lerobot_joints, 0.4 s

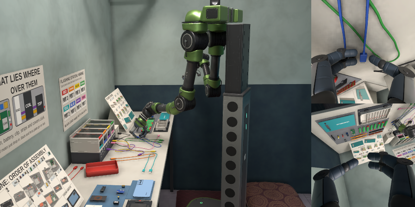R joints 56 3 131 27 -95 -136, 420 -454 346, 57 46 -68, -40 88 26, 19, tips 0 -19 130, 12 17 131, -12 18 130. L joints -25 6 74 -48 -68 -81, 544 97 4, 23 -3 -97, 55 83 11, 24, tips 0 21 129, 12 -20 130, -12 -20 130. Torso joints 729. Base. Camera -522 1917 735, 44 -87 -23, -89 -45 -3
{"right_j1.pos": 56.2, "right_j2.pos": 3.2, "right_j3.pos": 131.5, "right_j4.pos": 27.4, "right_j5.pos": -94.9, "right_j6.pos": -135.8, "right_grip.pos": 15, "right_thumb_x.pos": 0.0, "right_thumb_y.pos": -18.8, "right_thumb_z.pos": 129.8, "right_index_x.pos": 11.5, "right_index_y.pos": 17.5, "right_index_z.pos": 130.7, "right_middle_x.pos": -11.5, "right_middle_y.pos": 17.9, "right_middle_z.pos": 130.5, "left_j1.pos": -25.2, "left_j2.pos": 6.4, "left_j3.pos": 74.2, "left_j4.pos": -47.8, "left_j5.pos": -68.1, "left_j6.pos": -81.1, "left_grip.pos": 19, "left_thumb_x.pos": 0.0, "left_thumb_y.pos": 21.0, "left_thumb_z.pos": 129.4, "left_index_x.pos": 11.5, "left_index_y.pos": -19.9, "left_index_z.pos": 130.1, "left_middle_x.pos": -11.5, "left_middle_y.pos": -19.8, "left_middle_z.pos": 130.2, "t1.pos": 729.4, "forward.pos": 0.0, "left.pos": 0.0, "turn_left.pos": 0.0}

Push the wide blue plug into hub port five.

{"right_j1.pos": 56.2, "right_j2.pos": 3.3, "right_j3.pos": 131.4, "right_j4.pos": 27.4, "right_j5.pos": -94.9, "right_j6.pos": -135.8, "right_grip.pos": 15, "right_thumb_x.pos": 0.0, "right_thumb_y.pos": -19.0, "right_thumb_z.pos": 129.9, "right_index_x.pos": 11.5, "right_index_y.pos": 17.6, "right_index_z.pos": 130.7, "right_middle_x.pos": -11.5, "right_middle_y.pos": 17.9, "right_middle_z.pos": 129.7, "left_j1.pos": -25.2, "left_j2.pos": 6.5, "left_j3.pos": 74.0, "left_j4.pos": -47.9, "left_j5.pos": -68.0, "left_j6.pos": -80.9, "left_grip.pos": 19, "left_thumb_x.pos": 0.0, "left_thumb_y.pos": 20.6, "left_thumb_z.pos": 129.5, "left_index_x.pos": 11.5, "left_index_y.pos": -20.0, "left_index_z.pos": 130.4, "left_middle_x.pos": -11.5, "left_middle_y.pos": -20.5, "left_middle_z.pos": 130.4, "t1.pos": 729.4, "forward.pos": 0.0, "left.pos": -0.1, "turn_left.pos": 0.0}
